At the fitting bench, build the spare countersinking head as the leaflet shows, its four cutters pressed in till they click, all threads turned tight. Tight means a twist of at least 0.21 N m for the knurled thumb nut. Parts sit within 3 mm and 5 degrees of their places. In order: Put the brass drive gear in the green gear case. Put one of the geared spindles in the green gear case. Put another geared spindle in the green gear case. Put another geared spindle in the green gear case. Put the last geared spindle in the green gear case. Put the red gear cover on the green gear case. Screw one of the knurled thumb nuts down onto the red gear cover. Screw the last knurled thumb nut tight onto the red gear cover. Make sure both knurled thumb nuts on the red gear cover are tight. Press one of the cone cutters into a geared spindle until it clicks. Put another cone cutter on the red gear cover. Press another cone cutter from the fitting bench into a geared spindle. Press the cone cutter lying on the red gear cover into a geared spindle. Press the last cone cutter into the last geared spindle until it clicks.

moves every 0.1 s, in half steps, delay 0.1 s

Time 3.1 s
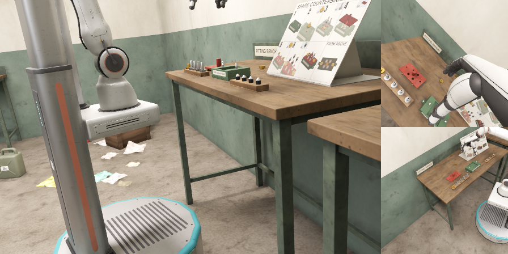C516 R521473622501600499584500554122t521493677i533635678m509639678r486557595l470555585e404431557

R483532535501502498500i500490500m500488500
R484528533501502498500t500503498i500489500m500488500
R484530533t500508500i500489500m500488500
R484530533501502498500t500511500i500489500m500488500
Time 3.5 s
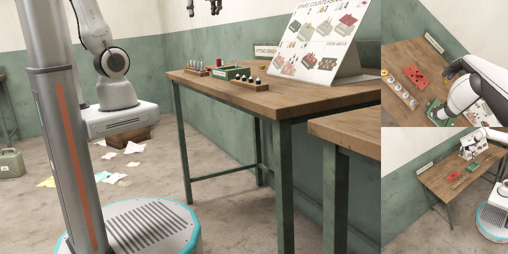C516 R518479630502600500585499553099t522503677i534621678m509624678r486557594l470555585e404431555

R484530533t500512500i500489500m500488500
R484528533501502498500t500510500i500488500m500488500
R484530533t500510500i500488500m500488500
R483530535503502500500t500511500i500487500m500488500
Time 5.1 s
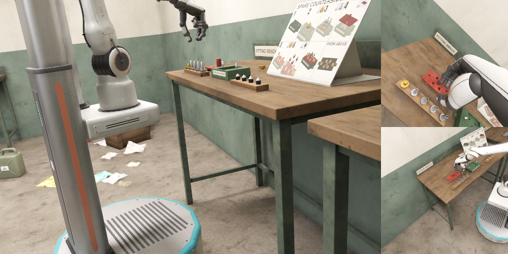C516 R504506661504600501588496547023t522544676i534589677m509589677r486557593l470556584e415429557

R484528533r500500501
R484530533502502501500
R486530532502502501500
R487528533501502498500
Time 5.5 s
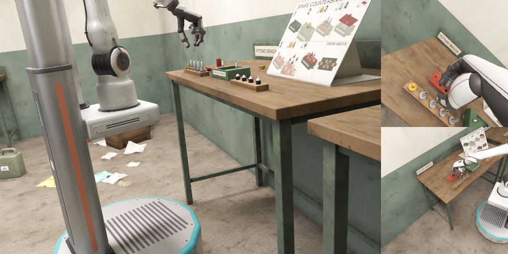C516 R501513668504600501589495545028t521542677i534591678m509591678r486557594l470556585e419429562

R484528533501502498500
R484530533501502498500
R484530533503502500500
R484530533503502500500
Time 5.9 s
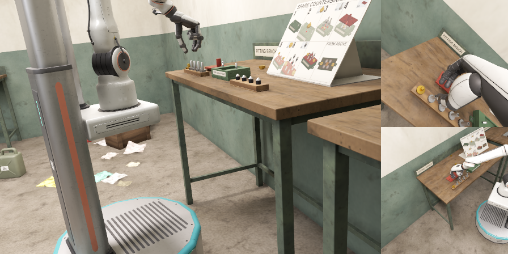C516 R497520676506600502590494544028t521542677i534591678m509591678r486557594l470556585e422429568

R484528533501502498500
R487530530501502498500
R491532521
R494532511
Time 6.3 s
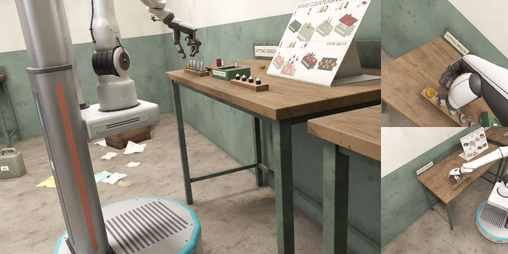C516 R494526683506600502590493542028t521542677i534591678m509591678r486557594l470556585e424429574

R496520502
hold
hold
hold
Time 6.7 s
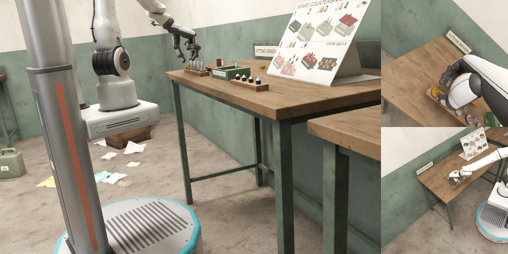C516 R494530684506600503590493543028t521542677i534591678m509591678r486557594l470556585e425429575

hold
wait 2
R501498496500502500500
hold
hold
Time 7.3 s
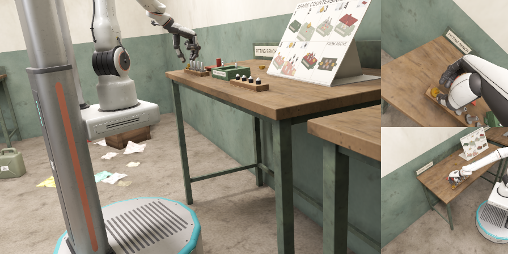C516 R494530684506600502591493542028t521542677i534591678m509591678r486557594l470556585e425429575

R499510502500498500500
R498524503
R498530503
R498524499
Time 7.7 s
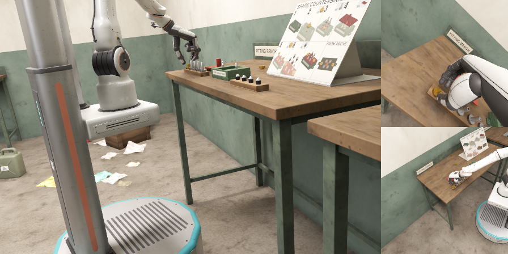C516 R493534685506600502590494543028t521542677i534591678m509591678r486557594l470556585e426430577

R500512497
R500504497
hold
hold
Rt500505500i500496500m500495500
